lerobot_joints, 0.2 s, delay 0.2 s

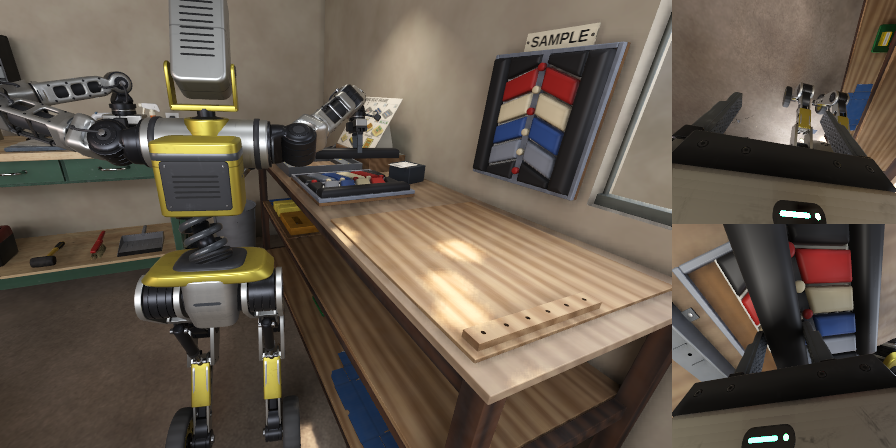R joints -61 144 29 34 -47 100 69, 502 -486 140, -21 -2 -98, -97 -8 21, 50. L joints 147 75 -122 128 -65 101 -129, 300 297 158, 0 0 -100, 0 -100 0, 110. Torso joints 328. Base. Camera -801 -187 364, 91 -15 -39, -15 -99 3
{"right_j1.pos": -60.7, "right_j2.pos": 143.6, "right_j3.pos": 28.8, "right_j4.pos": 34.2, "right_j5.pos": -46.8, "right_j6.pos": 100.1, "right_j7.pos": 69.0, "right_grip.pos": 45, "left_j1.pos": 147.3, "left_j2.pos": 74.9, "left_j3.pos": -121.9, "left_j4.pos": 127.8, "left_j5.pos": -64.6, "left_j6.pos": 100.6, "left_j7.pos": -128.7, "left_grip.pos": 100, "t1.pos": 328.2, "forward.pos": 0.0, "left.pos": 0.0, "turn_left.pos": 0.0}

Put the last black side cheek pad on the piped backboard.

{"right_j1.pos": -60.3, "right_j2.pos": 143.2, "right_j3.pos": 28.7, "right_j4.pos": 34.9, "right_j5.pos": -46.9, "right_j6.pos": 99.8, "right_j7.pos": 69.1, "right_grip.pos": 37, "left_j1.pos": 147.3, "left_j2.pos": 74.8, "left_j3.pos": -121.9, "left_j4.pos": 127.8, "left_j5.pos": -64.6, "left_j6.pos": 100.6, "left_j7.pos": -128.7, "left_grip.pos": 100, "t1.pos": 328.3, "forward.pos": 0.0, "left.pos": 0.0, "turn_left.pos": 7.9}
